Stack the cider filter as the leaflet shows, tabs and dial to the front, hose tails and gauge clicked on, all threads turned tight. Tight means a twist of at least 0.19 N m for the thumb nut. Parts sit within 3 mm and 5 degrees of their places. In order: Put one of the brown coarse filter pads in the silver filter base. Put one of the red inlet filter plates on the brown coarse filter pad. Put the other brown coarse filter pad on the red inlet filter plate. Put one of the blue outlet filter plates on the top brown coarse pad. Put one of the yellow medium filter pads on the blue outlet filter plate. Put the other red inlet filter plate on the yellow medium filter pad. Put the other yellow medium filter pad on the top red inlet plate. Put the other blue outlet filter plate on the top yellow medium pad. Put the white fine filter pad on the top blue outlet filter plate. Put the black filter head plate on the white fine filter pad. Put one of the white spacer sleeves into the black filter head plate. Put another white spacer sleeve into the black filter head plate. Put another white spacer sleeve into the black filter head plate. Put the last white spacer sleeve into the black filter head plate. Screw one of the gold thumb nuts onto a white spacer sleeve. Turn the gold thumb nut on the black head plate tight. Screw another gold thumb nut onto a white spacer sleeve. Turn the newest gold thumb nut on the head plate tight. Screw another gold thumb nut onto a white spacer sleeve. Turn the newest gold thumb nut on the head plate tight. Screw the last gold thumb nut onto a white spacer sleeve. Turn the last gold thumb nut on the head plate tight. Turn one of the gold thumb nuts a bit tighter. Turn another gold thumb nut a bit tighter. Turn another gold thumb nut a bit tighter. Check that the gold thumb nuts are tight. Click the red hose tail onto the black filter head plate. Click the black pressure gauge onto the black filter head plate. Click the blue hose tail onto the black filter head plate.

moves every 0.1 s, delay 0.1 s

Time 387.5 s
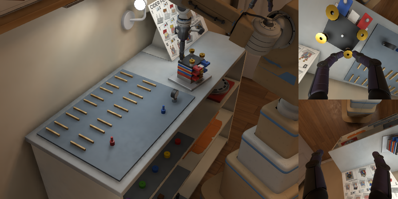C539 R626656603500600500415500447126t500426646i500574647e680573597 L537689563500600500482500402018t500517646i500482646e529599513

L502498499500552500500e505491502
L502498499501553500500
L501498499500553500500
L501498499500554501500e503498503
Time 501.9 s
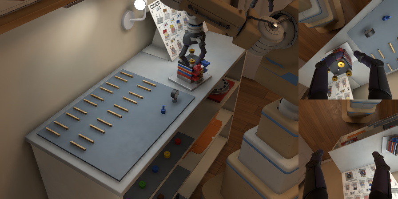C539 R626656602500600500415500447126t500426646i500574647e681573597 L543683534503600501403503476027t500522646i500478647e522591490

L469522472500548502500e491513475
L470523474500545503500e490521476
L476518479500535502500e492521481
L485511486500522502500
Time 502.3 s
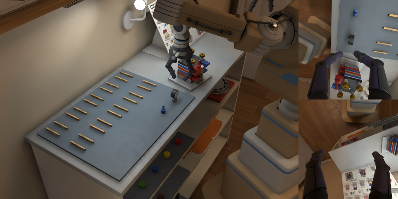C539 R626656602500600500415500447126t500426646i500574647e681573597 L530692523501600500409501542028t500522646i500478647e517598477

L494504493500511502500
L500500498500504501500
hold
hold
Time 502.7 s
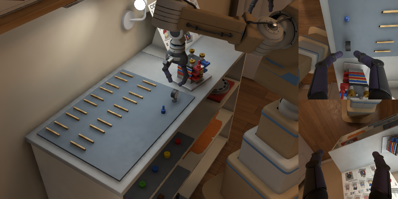C539 R626656602500600500415500447126t500426646i500574647e681573597 L527695520500600500417500555028t500522646i500478647e516601473

L501498499
hold
L501501499
L502507500
L502516500
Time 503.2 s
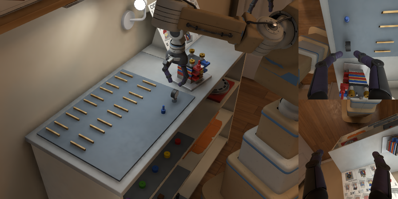C539 R626656602500600500416500447126t500426646i500574647e681573597 L527695520500600500417500555028t500522646i500478647e516602473

L501526499e497520507
L501529499e496526505
L501527499e497524504
L501519500
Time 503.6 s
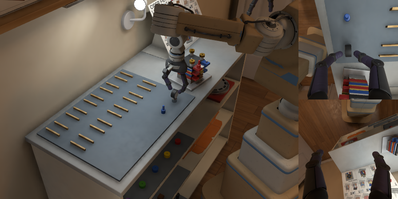C539 R626656602500600500415500447126t500426646i500574647e681573597 L527707520500600500417500555028t500522646i500478647e515611476

L502512500
L502506499
hold
hold
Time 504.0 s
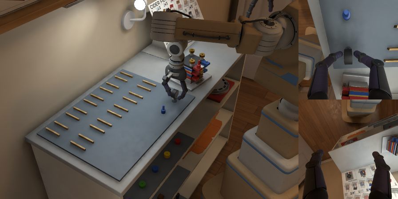C539 R626656602500600500415500447126t500426646i500574647e681573597 L527712520500600500417500555028t500522646i500478647e515613476

hold
Lt500496500i500505500
hold
Li500505500
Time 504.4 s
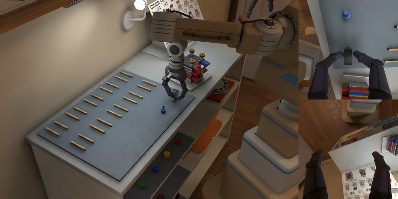C539 R626656602500600500415500447126t500426646i500574647e681573597 L527712520500600500417500555024t500520646i500480647e515614476

Lt500496501i500505500
Lt500496501i500505500
Lt500495500i500505500
Lt500493497i500511496
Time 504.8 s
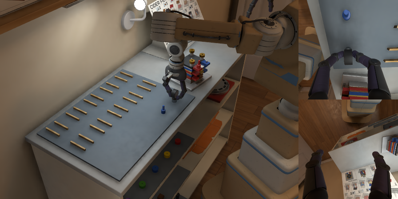C539 R626656602500600500415500447126t500426646i500574647e681573597 L527712520500600500417500555015t500516647i500484647e515613476

Lt500479489i500531483
Lt500467479i500546465
Lt500464476i500549460
Li500550460
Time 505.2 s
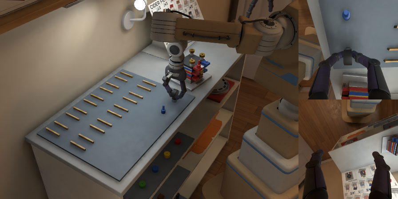C539 R626656602500600500415500447126t500426646i500574647e681573597 L527712520500600500417500555011t500514645i500486646e515614476

hold
Lt500466478
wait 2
L502492500
L502484500
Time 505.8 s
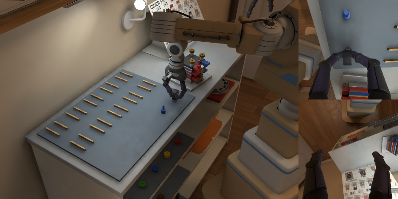C539 R626656602500600500415500447126t500426646i500574647e681573597 L527712520500600500417500555010t500513645i500486646e515614476

L501470500
L502459501
L506453507
L510451516499501500500e507469514
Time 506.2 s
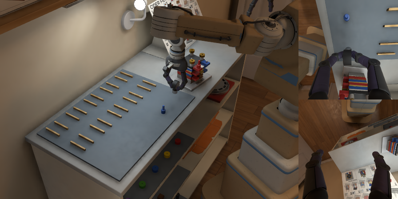C539 R626656602500600500415500447126t500426646i500574647e681573597 L527699521500600501416499555010t500513645i500486646e515609473

L516460529499503500500e511467531
L521468539499505500500e514471541
L524474545500507500500
L525479546500507500500e521480546
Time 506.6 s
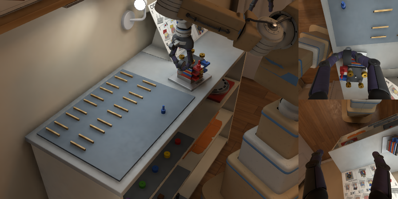C539 R626656603500600500415500447126t500426646i500574647e681573597 L535681537500600500421499561010t500513645i500486646e521594489

L525485545500505500500e525483546
L525489547500505500500e527489546
L524495545501504500500e527497544
L522499540501504500500
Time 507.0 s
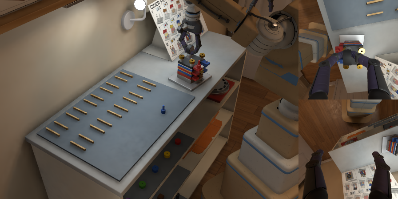C539 R626656602500600500416500447126t500426646i500574647e681573597 L544677555500600500425500566010t500513645i500486646e530589504

L516500529501503500500
L510499516
L504499506501501500500
L501499501
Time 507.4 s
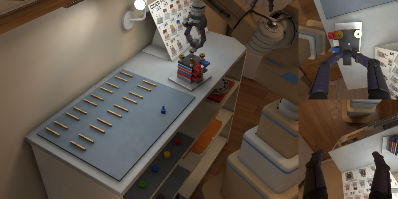C539 R627656603500600500416500447126t500426646i500574647e681573597 L550678566500600500427500569010t500513645i500486646e538589516

hold
hold
L499501498
L497504497499499499500
L495508496499499497500
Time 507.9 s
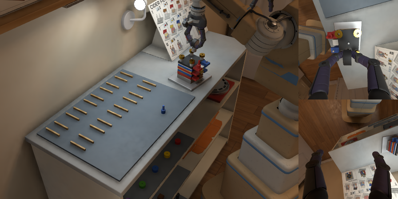C539 R626656602500600500415500447126t500426646i500574647e681573597 L550678566500600500428500569010t500513645i500486646e538589516

L495510496499500496500
L496510497
L499509497
L500507498i500550459
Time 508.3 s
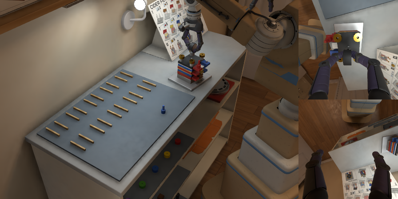C539 R626656602500600500415500447126t500426646i500574647e681573597 L548683565504600499427504569010t500513645i500486646e535594515

L501505499
hold
hold
hold
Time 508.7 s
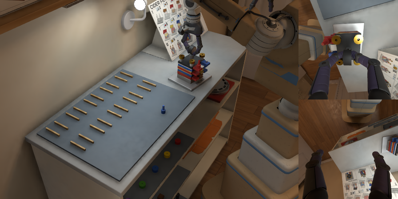C539 R626656602500600500415500447126t500426646i500574647e681573597 L548686565504600499427504569010t500513645i500486646e535595516

L501499499
L501500499
L501502499
L501503499
L501505499
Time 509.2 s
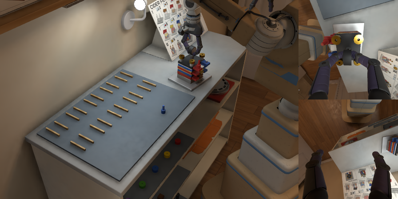C539 R626656602500600500415500447126t500426646i500574647e681573597 L548687565504600499427504569010t500513645i500486646e535595516

L501506499
L501506499
L501506499
L501509499499500500500
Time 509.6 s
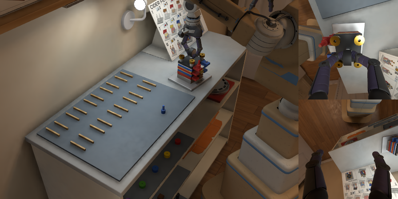C539 R627656602500600500415500447126t500426646i500574647e681573597 L548689565504600499427504569010t500513645i500486646e535596516

L501510499t500467479
L501510499t500466478i500550461
hold
hold
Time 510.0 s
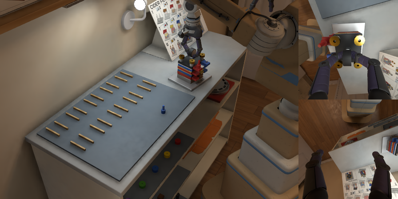C539 R627656602500600500415500447126t500426646i500574647e680573597 L548689565504600498427504568010t500512644i500485646e535597517

L501506498500500500500
L501504498
L501501498
L501498498
L501497498
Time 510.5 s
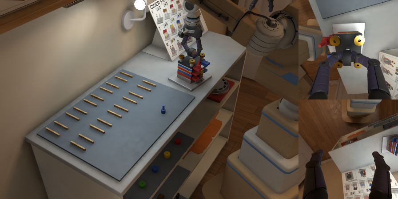C539 R626656603500600500415500447126t500426646i500574647e680573597 L548689565505600498427505568010t500512644i500485646e535597517

L501496499
L501495499
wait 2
L501498499
L501499499t500473484i500541473
L501499499t500490496i500516494
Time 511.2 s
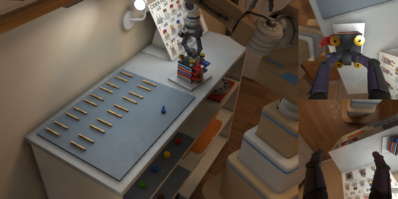C539 R626656602500600500416500447126t500426646i500574647e681573597 L548689565504600498427504568010t500513644i500486646e535597517

Lt500501500i500499500
Lt500503500i500497500
Lt500505500i500496500
Lt500508501i500493500
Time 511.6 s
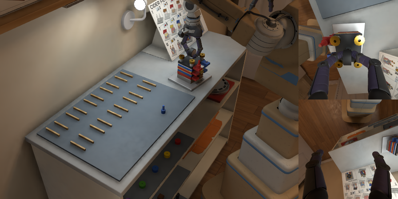C539 R626656602500600500415500447126t500426646i500574647e681573597 L548689565504600498427504568016t500516645i500483647e535597517

Lt500507501
Li500496500
Li500499500
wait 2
L501491499
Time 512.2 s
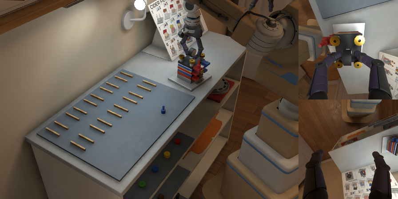C539 R626656602500600500416500447126t500426646i500574647e681573597 L548689565504600498427504568030t500523646i500477647e535597517

L500480498t500496500i500505500
L498468494500499500500
L494462488500497500500t500496500i500505500
L485474474500493500500t500492498i500513496e489484474
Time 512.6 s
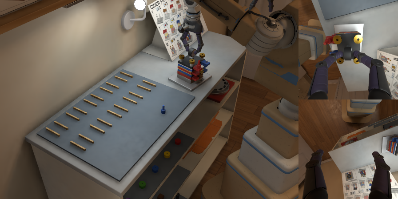C539 R626656603500600500416500447126t500426646i500574647e681573597 L547679563504600499426504568023t500520646i500481647e534590512

L476491460499489500500t500499500i500502500
L474503453499487499500i500499501
L476511451500486500500i500495502
L484519453500485501500
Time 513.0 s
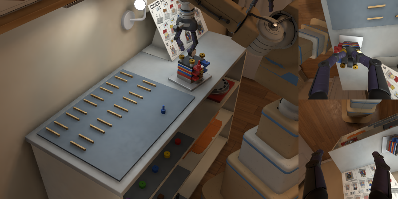C539 R626656602500600500415500447126t500426646i500574647e681573597 L537676547505600500416504554017t500518646i500484646e524590493

L491526455499483502500
L496530459499483503500
L498530463500485503500e491517476
L499523472500489502500e494513482
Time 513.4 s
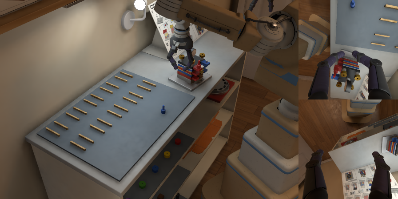C539 R626656602500600500415500447126t500426646i500574647e681573597 L532687530502600500406502535019t500518646i500483647e518597481

L500515481500492501500
L501506491
hold
hold
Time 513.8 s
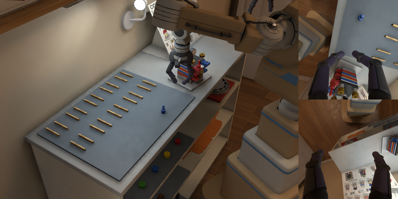C539 R626656602500600500415500447126t500426646i500574647e681573597 L532695521500600501403500523019t500518646i500483647e516602475

hold
hold
hold
B498507500
B494520500
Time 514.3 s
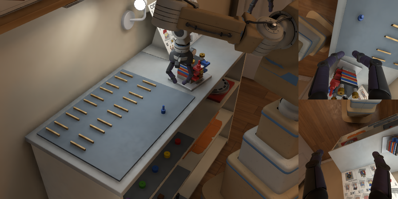C539 R626656602500600500415500447126t500426646i500574647e681573597 L532695521500600501403500523019t500518646i500483647e516602475

B490532499
B488540499
L499500497 B488542500
B489537500
